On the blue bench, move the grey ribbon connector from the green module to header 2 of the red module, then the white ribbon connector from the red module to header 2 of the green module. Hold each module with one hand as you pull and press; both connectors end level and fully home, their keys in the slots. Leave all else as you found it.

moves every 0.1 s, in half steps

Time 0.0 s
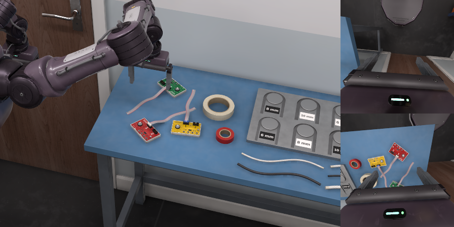C544 R494801597500600500403500524110e483708527 L388812614500600500403500524110e329692604

R497498498 L497498498
B500497498
B501491492
B502482484
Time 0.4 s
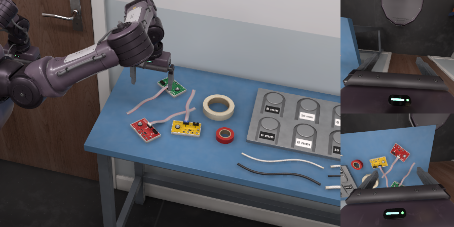C544 R497801595500600500403500525110e485708525 L391812613500600500403500525110e331692604

B503472477
L507500498 B503464470
B503457465
B504452460
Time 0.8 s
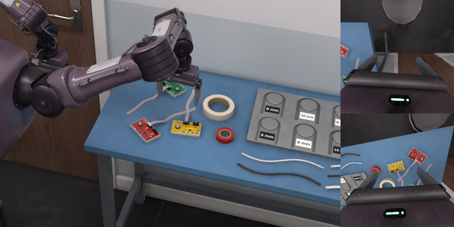C544 R520802578500600500406500534110e499708512 L417812607500600500406500534110e354692604

B504449458
B504448456
B504448456
B503450458
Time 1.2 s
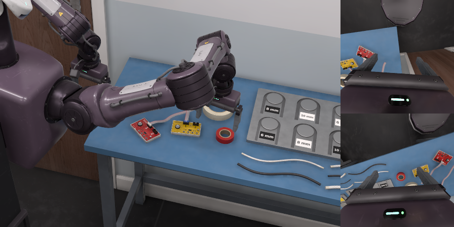C544 R549802552500600500412500547110e519708489 L450812594500600500412500547110e387692600

B503453461
B503458465
B503465470
B503473477
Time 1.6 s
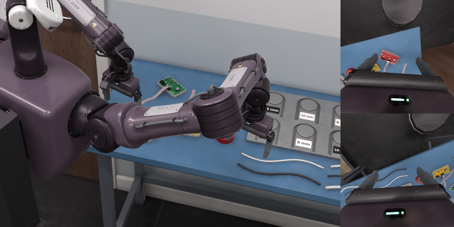C544 R568802528500600500417499556110e532708468 L474812581500600500417500555110e413692593

B502482484
B501491492
hold
hold
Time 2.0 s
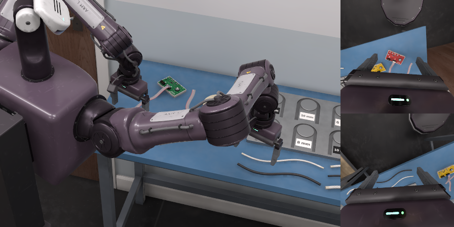C544 R571801524500600500418500557110e535708462 L478812578500600500418500557110e420692591

hold
hold
hold
hold
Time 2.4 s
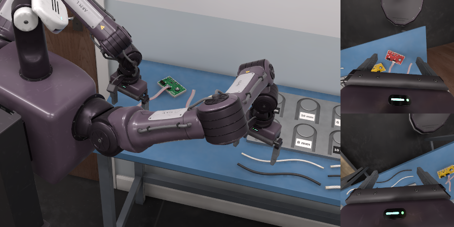C544 R571802524500600500418500557110e535708462 L478812578500600500418500557110e420692591

hold
hold
hold
R496498499500500500470 L497500500500500500460
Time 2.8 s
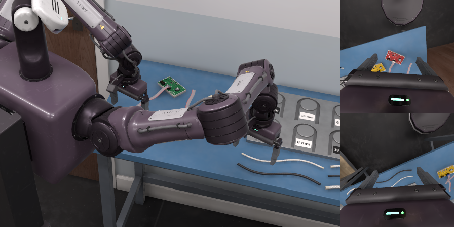C544 R571801524500600500418500557110e535708462 L478812578500600500418500557110e420692591

R497500500503494500500 L498502503500496500460
R495500504506488502500 L498504509502492501460
R490500507509480502500 L497508518504486501500
R487502510513474500500 L495512526506480502460
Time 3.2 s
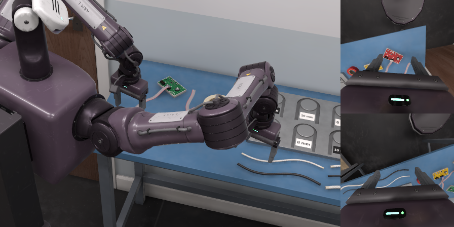C544 R570802526499600505412496547092e535709460 L478814581499600502414498550073e421693591

R485502517518464499500 L497514535507474500460
R483504520523456499500 L497518540507470500460
R481506523526448499500 L496524549509462502474
R478506526530442497500 L498526556512456501500
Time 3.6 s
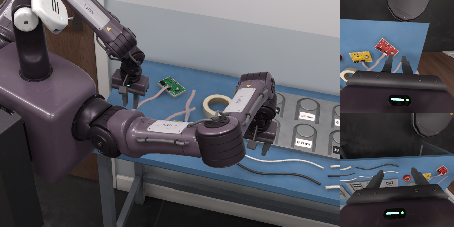C544 R567803530495597522401492512080e534715453 L478819591496600507404494526025e423697594

R477504528533440492500e489524464 L496528562513454500500
R474504528537438490500e485514469 L496528562514454498500e512546534
R474504528538438486500e486508475 L496528562514454498500e508558546
R474504528539440481500 L495530564514454498500e507564545
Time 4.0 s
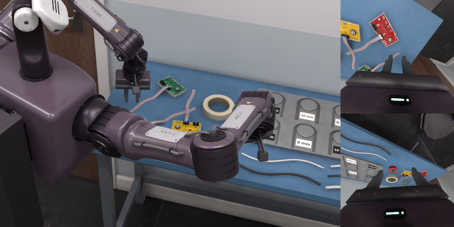C544 R562805537487589544407504464080e531718446 L478825605493599515401494490025e425706600

R476504529539442477500 L497530565515454496500e505566541
R475504527541442475500 L498530563516452495500e504566535
R475502527543446472500 L496530562516452495500e503570532
R475502527544448468500 L496528562516454495500e506560522
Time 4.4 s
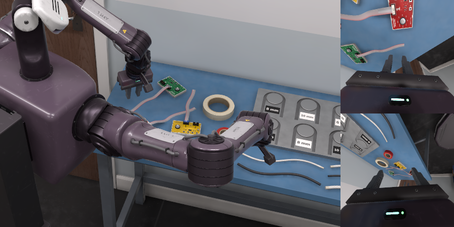C544 R557806544481575563433537435080e529719442 L478832620489597523411501454025e425720609

R475504531543450465500 L496528562518456493500
R475506537542452464500 L496528562519456491500
R476508542539454461500 L499528562517454490500
R473512550535454459500 L500526560517456487500
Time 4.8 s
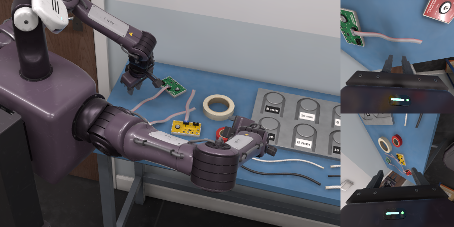C544 R553808552474560575474571434080e531724443 L478839633485594531433513427025e427730611

R470516560535454456500 L504522552515456486500
R469518569532454454500 L510514544512458484500
R469522576527454453500 L515508536509458482500
R468526583524454451500 L519502531507458478500
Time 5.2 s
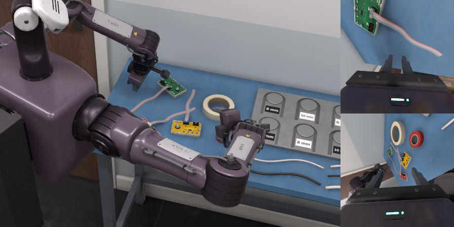C544 R547813569466553578523585452080e538742448 L481842643486593534462527411025e429737611

R469528589522456449500 L525496523505460476500
R467528592522454449500 L530490517501460476500
R464528595522452449500 L536486509497460473500
R463528597524452451500 L539482504494460471500
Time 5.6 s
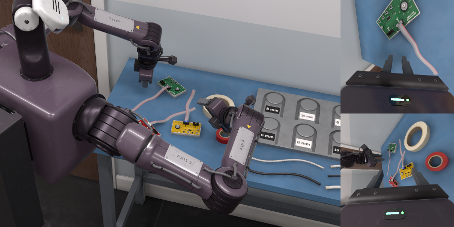C544 R541819587460554574561576478080e542770464 L488840646493595531493531405025e428740612

R463528597527452450500 L539480501493460470500
R464530595527454450500 L539480501491460471500
R467530595528454451500 L540478503490462473500
R468530593529454454500 L540480503489462474500
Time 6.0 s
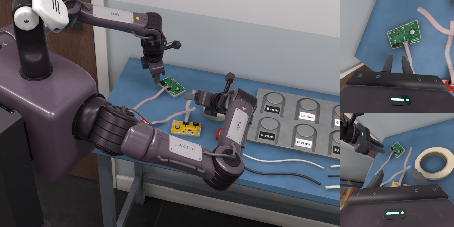C544 R533827611453555569586544524080e543777488 L499836648507597524532520407025e427741613

R468530591528456459500 L536484502489462477500
R467530585526460462500 L533490499488466479500
R467530578522466467500 L529496501491472481500
R466528569520472473500 L522502501492476484500
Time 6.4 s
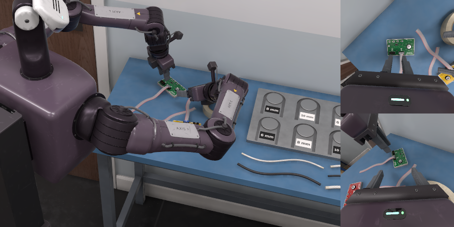C544 R527834628448556565584517552080e539776512 L506834648515597519554508416025e427744612

R469526559515478479500 L516508499494480488500
R474522548512484484500 L511510498494486491500
R477518535508492489500 L506512499496492495500
R481516523505496494500 L501512498500496497500
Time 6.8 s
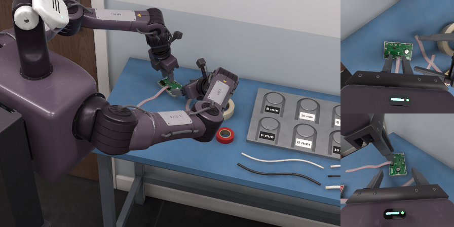C544 R521840640447556563577501564080e532774527 L510837649519597517564501423025e429748611

R485510514 L498510496
R490506507 L495510496
R492502501
L497500498
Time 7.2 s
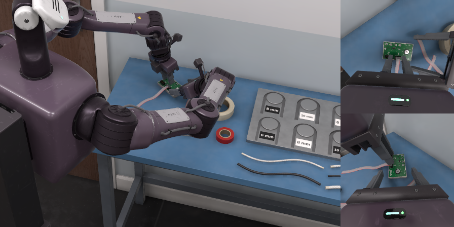C544 R520841642447556563576500565080e529774531 L510839648520597517564501423025e429749611

hold
hold
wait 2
R494498495 L492496497
R493496492 L491496496
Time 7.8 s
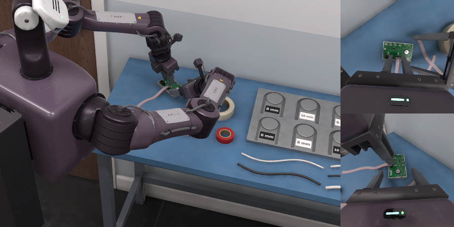C544 R520841642447556563576500564080e529774530 L510839648520597517564501423025e429749611

hold
hold
hold
R494500501 L497500498
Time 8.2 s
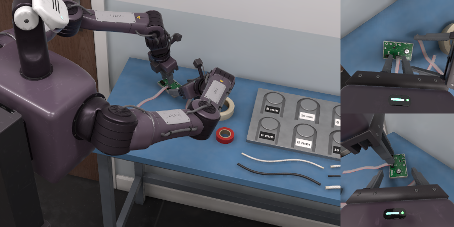C544 R519841642447556563577500564080e530774530 L509839648520597517564501423025e428749612

R493504502 L497502498498500499500
R491510506 L498506496
R490516507500502500500 L498508496
R486516509 L499508494
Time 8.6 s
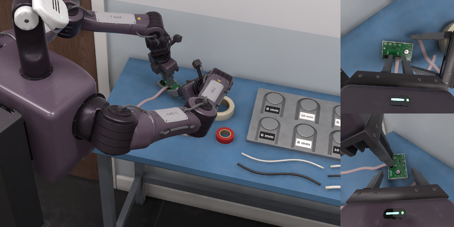C544 R518844644447556564577500564080e527775533 L510840648520597516564500423025e429750611

R484516511 L500508497
R486510509 L497506498
R487506508 L495504496
R490504503
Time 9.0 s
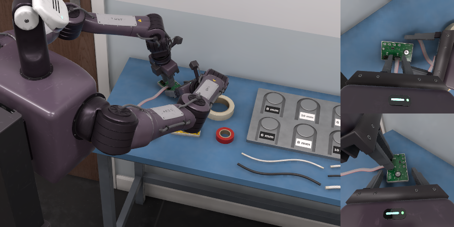C544 R516847646447556564577500564080e523775537 L510842648520597516564500423025e429751611

R490502500
hold
hold
hold
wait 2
